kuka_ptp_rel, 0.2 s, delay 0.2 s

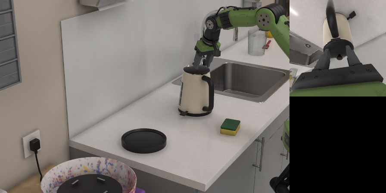R joints 52 40 -6 72 5 46 15, 317 -488 235, 11 -38 -92, 96 27 0, 50. Torso joints 313. Camera 966 1428 900, -19 -91 -38, -98 20 -1

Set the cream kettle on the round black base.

PTP_REL {A1 -0.59, A2 -2.39, A3 0.34, A4 4.09, A5 0.11, A6 -0.22, A7 0.57}
